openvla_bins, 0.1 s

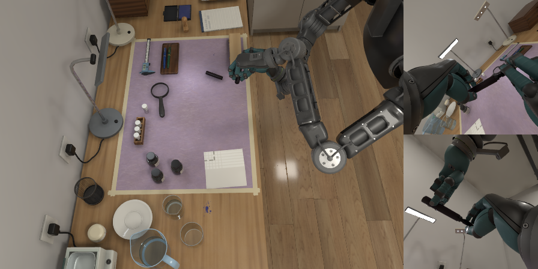R 156 -282 1258, -98 -13 15, -3 -64 -77, 12, tips 15 35 123, 24 62 125, 6 62 125, -10 40 65. L 132 -209 1192, -30 52 80, 94 30 15, 13, tips 15 -32 125, 24 -59 126, 6 -60 125, -10 -43 56. Base. Camera 1243, -7 -47 -88

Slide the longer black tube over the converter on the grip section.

128 128 128 128 128 128 42 128 128 128 128 126 128 128 128 128 128 128 128 128 128 128 128 128 128 0 128 128 128 128 128 128 128 128 128 128 128 128 128 128 128
